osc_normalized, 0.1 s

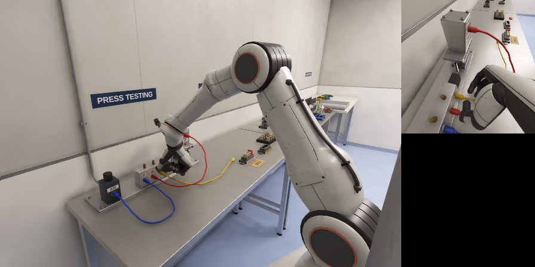R 756 123 63, 34 43 -83, 31 -89 -33, 11, tips 25 44 155, 25 90 157, 9 62 105, -14 57 94, -31 56 84. Base. Camera -102 382 529, 85 -44 -30, -46 -89 -1

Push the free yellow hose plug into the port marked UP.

[-0.052, -0.031, 0.115, -0.006, 0.002, -0.008, 0.84, 0.000, 0.000, 0.000, 0.000, 0.000, 0.000, 0.000, 0.000, 0.000, 0.000, 0.000, 0.000, 0.000, 0.000, 0.000, 0.000, 0.000, 0.000]
